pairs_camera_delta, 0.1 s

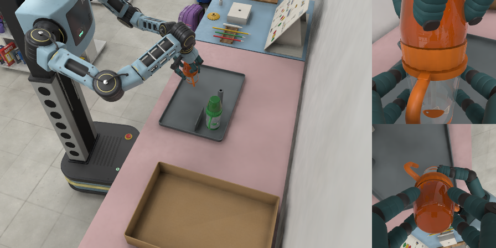R 13 -244 1321, 11 28 95, -82 -52 25, 31, tips 19 -24 130, 19 23 131, -19 25 131, -19 -25 131. L 20 -223 1403, 44 89 -15, -90 44 -2, 51, tips 19 33 131, 19 -34 131, -19 -33 131, -19 32 131. Base. Camera 1060, -1 -64 -77

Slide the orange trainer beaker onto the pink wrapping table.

R: position x=+1 y=+3 z=+11 rotation rx=+0.0 ry=-0.1 rz=+0.0 grip=-14 thumb thumb_x=-1 thumb_y=+12 thumb_z=-3 index index_x=+1 index_y=-21 index_z=-7 middle middle_x=+1 middle_y=-21 middle_z=-7 ring ring_x=+1 ring_y=+21 ring_z=-8 | L: position x=+0 y=-1 z=-2 rotation rx=-0.1 ry=+0.2 rz=+0.0 grip=-15 thumb thumb_x=+0 thumb_y=-29 thumb_z=-8 index index_x=+0 index_y=+47 index_z=-22 middle middle_x=+0 middle_y=+46 middle_z=-22 ring ring_x=+0 ring_y=-44 ring_z=-21 | base forward=+0 left=+0 turn_left=+0.0
